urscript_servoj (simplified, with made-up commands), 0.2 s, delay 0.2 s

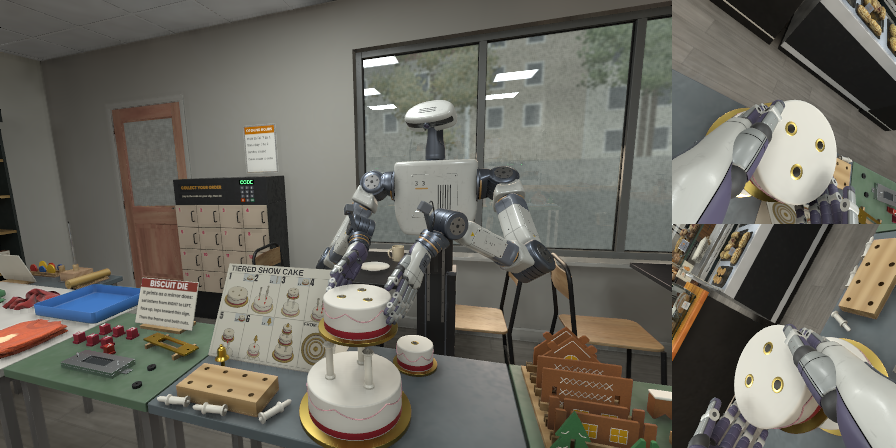R joints 24 26 -25 120 12 -75 132, 607 -132 309, 65 70 -30, 53 -70 -49, 30, tips 55 104 74, 27 144 96, 5 154 101, -17 144 98, -39 121 88. L joints 51 10 -44 89 47 -69 109, 624 -104 318, 0 -93 -36, -75 -23 61, 29, tips 55 -104 74, 26 -144 96, 4 -154 101, -18 -144 98, -40 -123 85. Torso joints 787. Base. Camera 1403 73 588, -93 -32 -16, -32 95 -4
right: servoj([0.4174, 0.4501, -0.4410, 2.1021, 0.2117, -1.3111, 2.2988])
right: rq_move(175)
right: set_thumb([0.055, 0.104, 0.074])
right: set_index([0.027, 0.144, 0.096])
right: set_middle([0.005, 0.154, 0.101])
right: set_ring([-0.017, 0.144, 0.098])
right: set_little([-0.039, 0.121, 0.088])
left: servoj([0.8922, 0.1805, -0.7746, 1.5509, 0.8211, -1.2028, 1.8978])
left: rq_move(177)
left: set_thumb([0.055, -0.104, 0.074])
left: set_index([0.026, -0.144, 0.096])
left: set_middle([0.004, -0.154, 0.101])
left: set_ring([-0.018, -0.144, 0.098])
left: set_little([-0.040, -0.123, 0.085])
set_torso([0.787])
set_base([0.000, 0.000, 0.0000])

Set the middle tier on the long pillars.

right: servoj([0.3719, 0.4612, -0.4217, 2.0746, 0.2411, -1.2127, 2.2864])
right: rq_move(215)
right: set_index([0.026, 0.137, 0.104])
right: set_middle([0.007, 0.137, 0.117])
right: set_ring([-0.016, 0.140, 0.101])
right: set_little([-0.040, 0.122, 0.085])
left: servoj([0.8742, 0.1400, -0.7836, 1.4792, 0.8754, -1.1309, 1.8098])
left: rq_move(217)
left: set_index([0.026, -0.133, 0.107])
left: set_middle([0.005, -0.140, 0.115])
left: set_ring([-0.018, -0.145, 0.097])
set_base([0.000, 0.000, -0.0001])
